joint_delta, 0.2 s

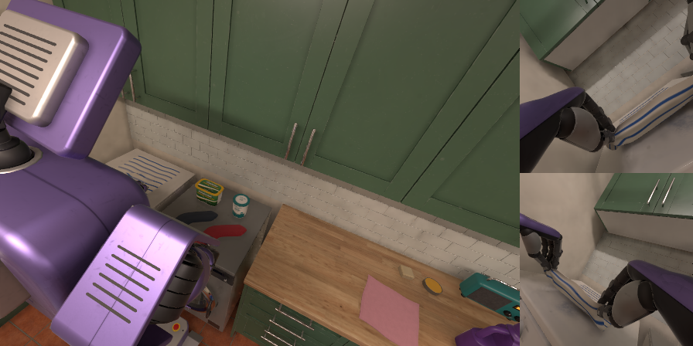R joints 35 -7 -93 83 135 56 -85, 554 418 96, 50 49 -71, 66 32 68, 0, tips 27 69 217, 37 91 220, 7 86 218, -22 88 213, -49 92 191. L joints -39 35 26 107 -47 8 87, 558 744 97, 67 4 -74, -74 -1 -68, 0, tips 25 -73 217, 38 -92 221, 7 -91 219, -22 -88 213, -48 -92 191. Torso joints 669. Camera -120 -542 1105, 78 22 -58, 39 -90 18

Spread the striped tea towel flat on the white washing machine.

R466486501496496537482500t503527490i498481493m501494497r500500500l500501500 L473498503506459497533500t504471489i497521492m501508496r500499500l500499500
